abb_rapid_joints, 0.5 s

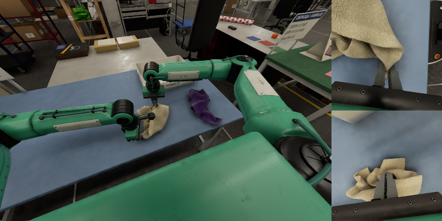R joints 83 34 -90 106 -96 88 -94, 547 -113 45, 0 1 -100, -25 -97 -1, 3. L joints 79 25 -94 124 77 -84 -7, 395 18 13, -2 -8 -100, -96 28 0, 8. Torso joints 551. Base. Head -20 52. Camera 125 -26 534, 57 -21 -79, -34 -94 0
T_ROB_R: MoveAbsJ [83.1,34.3,-89.7,105.9,-96.3,87.8,-94.1], vmax, fine, tool0;
T_ROB_R: g_MoveTo 2.8;
T_ROB_L: MoveAbsJ [78.6,25.3,-93.9,123.6,76.8,-83.9,-7.4], vmax, fine, tool0;
T_ROB_L: g_MoveTo 8.2;
Set_torso [550.8];
Set_base [0.0,0.0,0.0];
Set_head [-20.0,52.1];

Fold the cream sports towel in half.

T_ROB_R: MoveAbsJ [85.4,34.5,-87.9,106.9,-93.6,90.3,-90.8], vmax, fine, tool0;
T_ROB_R: g_MoveTo 0.0;
T_ROB_L: MoveAbsJ [81.1,26.5,-91.3,125.2,80.6,-85.8,-7.0], vmax, fine, tool0;
T_ROB_L: g_MoveTo 5.4;
Set_base [0.0,0.1,0.0];
